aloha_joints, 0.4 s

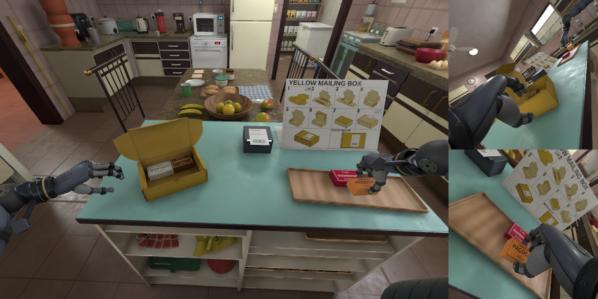R joints 101 117 -103 120 65 -59 25, 348 -565 88, -4 -8 -100, 95 -31 -1, 27, tips 15 16 124, 15 73 125, 6 43 72, -10 40 64, -21 39 57. L joints 38 37 -24 74 121 -70 -78, 594 176 91, 19 -68 -70, -15 69 -71, 45, tips 15 -17 125, 24 -77 125, 6 -77 126, -10 -41 66, -21 -39 60. Torso joints 655. Base. Head -19 40. Camera 130 -28 536, 73 -25 -64, -32 -95 0
[0.658, 0.637, -0.411, 1.286, 2.114, -1.215, -1.360, 0.47, 0.015, -0.017, 0.125, 0.024, -0.077, 0.125, 0.006, -0.077, 0.126, -0.010, -0.041, 0.066, -0.021, -0.039, 0.060, 1.766, 2.040, -1.791, 2.088, 1.135, -1.024, 0.435, 0.28, 0.015, 0.016, 0.124, 0.015, 0.073, 0.125, 0.006, 0.043, 0.072, -0.010, 0.040, 0.064, -0.021, 0.039, 0.057, 0.655, 0.000, 0.000, 0.000, -0.326, 0.696]

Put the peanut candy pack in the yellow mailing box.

[0.659, 0.638, -0.411, 1.286, 2.114, -1.215, -1.359, 0.47, 0.015, -0.017, 0.125, 0.024, -0.077, 0.125, 0.006, -0.077, 0.126, -0.010, -0.040, 0.065, -0.021, -0.039, 0.059, 1.747, 1.840, -1.752, 2.222, 1.061, -1.136, 0.698, 0.12, 0.016, 0.029, 0.123, 0.016, 0.062, 0.123, 0.006, 0.043, 0.067, -0.009, 0.040, 0.059, -0.021, 0.039, 0.054, 0.654, 0.000, 0.000, 0.000, -0.326, 0.696]
